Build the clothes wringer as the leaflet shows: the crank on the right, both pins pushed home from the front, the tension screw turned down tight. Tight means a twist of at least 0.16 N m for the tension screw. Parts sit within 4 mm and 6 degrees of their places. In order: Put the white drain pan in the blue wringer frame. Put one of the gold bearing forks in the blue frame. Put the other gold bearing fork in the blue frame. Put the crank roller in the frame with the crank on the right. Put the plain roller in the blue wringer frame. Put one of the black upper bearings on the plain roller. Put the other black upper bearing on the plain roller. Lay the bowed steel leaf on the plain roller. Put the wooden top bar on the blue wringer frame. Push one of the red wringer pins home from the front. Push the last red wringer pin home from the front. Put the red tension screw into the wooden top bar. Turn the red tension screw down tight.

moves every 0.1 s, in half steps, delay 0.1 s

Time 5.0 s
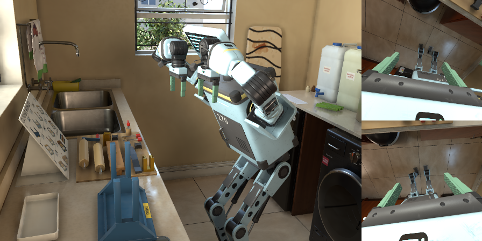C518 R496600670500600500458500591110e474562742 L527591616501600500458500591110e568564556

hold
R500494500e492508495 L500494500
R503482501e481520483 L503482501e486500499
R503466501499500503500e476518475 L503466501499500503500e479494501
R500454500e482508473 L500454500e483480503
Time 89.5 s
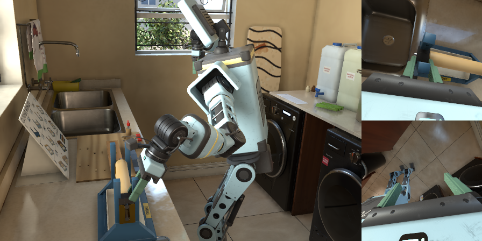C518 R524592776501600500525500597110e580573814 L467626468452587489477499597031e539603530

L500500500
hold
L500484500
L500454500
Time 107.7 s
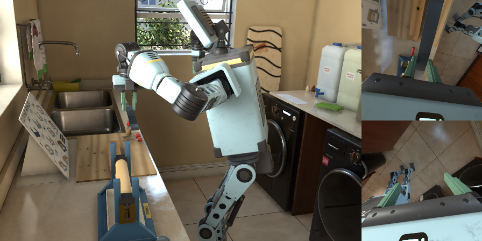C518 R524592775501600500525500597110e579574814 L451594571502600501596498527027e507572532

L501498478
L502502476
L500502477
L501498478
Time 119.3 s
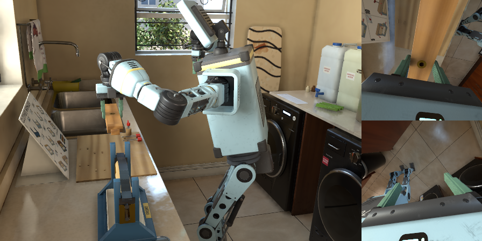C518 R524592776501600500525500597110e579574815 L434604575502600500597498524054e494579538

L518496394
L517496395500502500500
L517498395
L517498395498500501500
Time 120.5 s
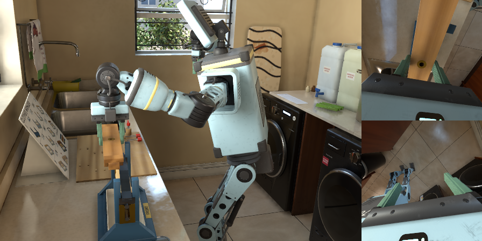C518 R524592776501600500525500597110e579574815 L445603506502600501598498522054e511578530

L513500413
L511498428
L507496445e468488512
L502494468497502499500e479488508
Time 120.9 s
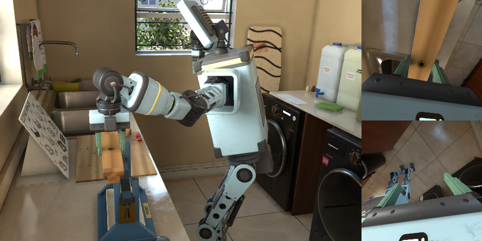C518 R524592775501600500525500597110e579574814 L448603489502600501598498522054e504577533

Le491494505
hold
hold
hold
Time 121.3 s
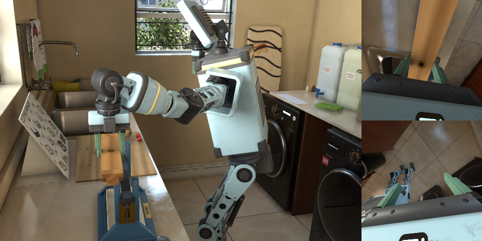C518 R524592776501600500525500597110e579574815 L448602488502600499598498521054e503576534

hold
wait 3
L505496513
L513500525
L518498531497500499500
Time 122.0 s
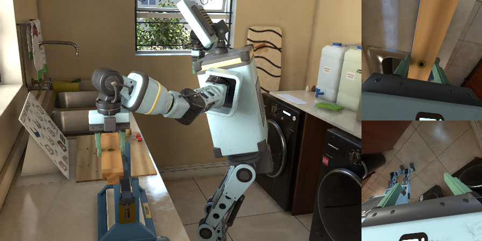C518 R523592776501600500525500597110e579574814 L449603491502600499598498521054e507577532

L522496538497498499500
L524496544
L522498541498500501500
L517500532
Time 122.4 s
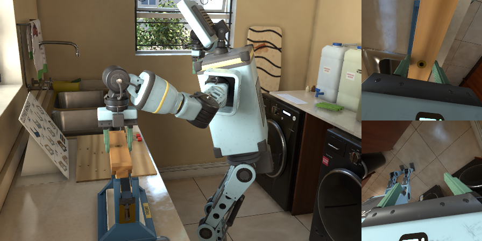C518 R524592776501600500525500597110e579574814 L453603499502600496598499522054e518578529

L508502518
L503506505
L500508500
L500510500
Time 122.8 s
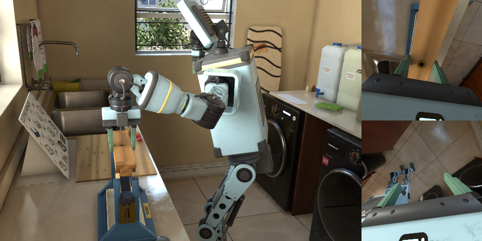C518 R524592776501600500525500597110e579574814 L454604501502600497598499522054e521578528

L500510500
L501508502499500498500
L500504507
L498502508500500500500
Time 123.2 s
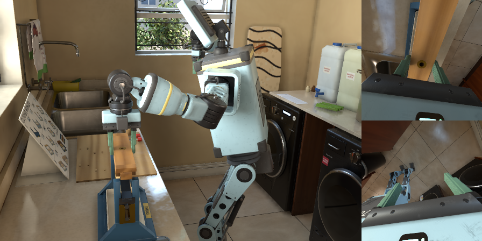C518 R524592775501600500525500597110e579574814 L454607501503600496598498522054e522578528

L499508505505500501500
L499516503508500502500
L498522501
L499522503
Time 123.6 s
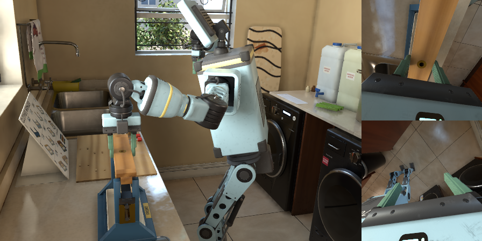C518 R524592775501600500525500597110e579574814 L454610501502600500598498522054e523578528

L501512502
hold
hold
L499498503500500500518
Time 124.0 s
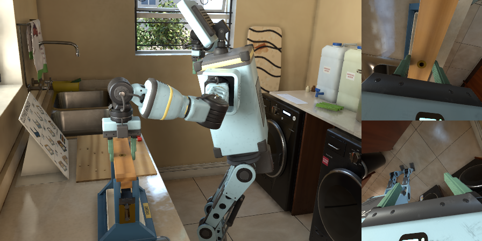C518 R524592776501600500525500597110e579574815 L454612501502600500598498522054e524578528

L499500503
hold
hold
hold
L502480499
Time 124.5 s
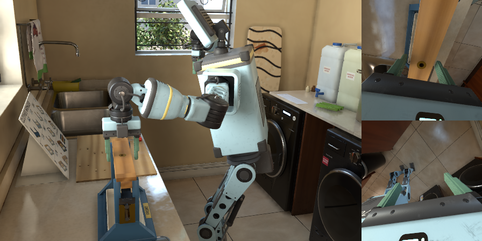C518 R524592776501600500525500597110e579574815 L454612502502600500598499522072e524578527

L500450500
L498444501
L500460504500498500500
L500470504e498486504
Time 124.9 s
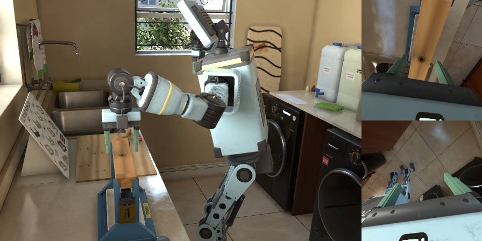C518 R524592776501600500525500597110e579574815 L454603502501600500598499522072e520578528

L500470504501498502500e501474502
L501470506e501472502
L500470507500498500500e499472503
L500470507500498500500e499472503
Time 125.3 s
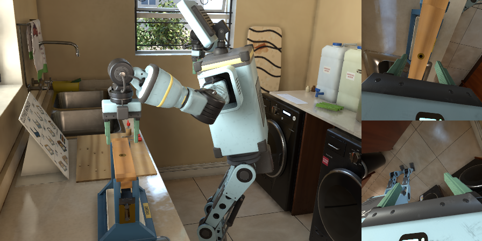C518 R524592776501600500525500597110e579574815 L454597503501600501597499524072e520572529

L497478530501492502497e517464501
L497492569503482505500e544454500
L496508600504474507497e560444504
L499524608505470509500e554452505
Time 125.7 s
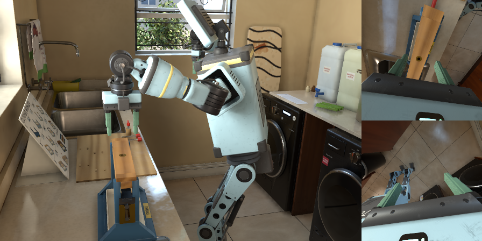C518 R524592775501600500525500597110e579574814 L454594513499600501595501533067e528562529

L500536609507470508497e541474503
L499538608508470509500e531490501
L498538606507470508500e519496500
L498536606507472508500
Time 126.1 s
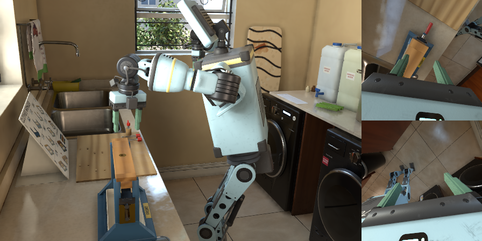C518 R524592776501600500525500597110e579574814 L453601536492600503585505553064e535558530

L496538607507472508495
L496536607507470508500
L498538606507470508500
L498538606507472508500
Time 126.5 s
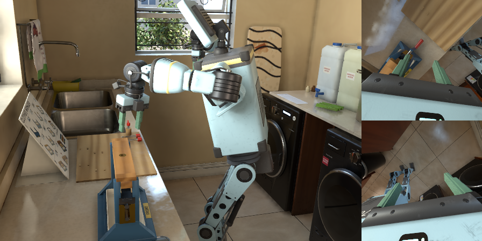C518 R524592776501600500525500597110e579574814 L453609559486599504571507570059e533559530

L498536606505472509496
L498536606505472509500
L497536604507470508497
L496536603507470508500
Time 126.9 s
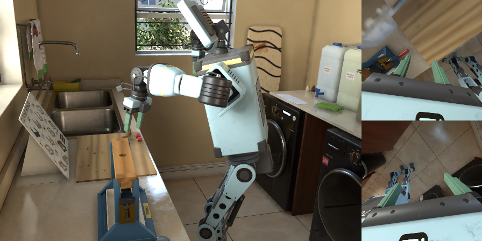C518 R524592776501600500525500597110e579574814 L452616582479598504554508584052e520567529

L497536604505472509500
L497536604505472509500e380638545
L496536603505470509495e384630567
L497534604504470507500e388602582
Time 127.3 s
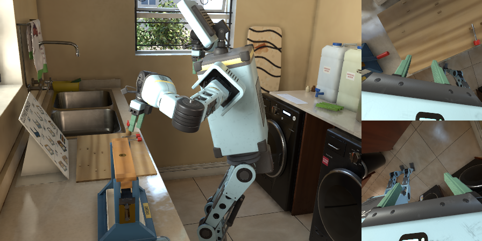C518 R524592775501600500525500597110e579574814 L452624605473596502534508594047e496594538

L499534605506470506500e400566587
L497534604507470508500e410536588
L497536604505470509496e417518591
L498536603504472507500e421506598
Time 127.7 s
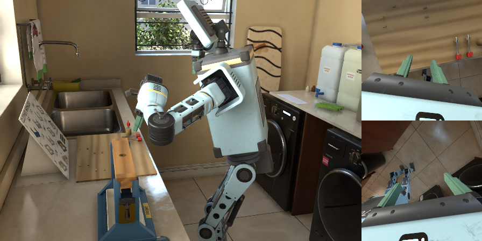C518 R524592776501600500525500597110e579574814 L451632628467594498511506599043e475604558

L500534602504472507497e429496600
L498536603507472508500e436488603
L497534602507472508500e446480604
L500540598506472506500e456476605
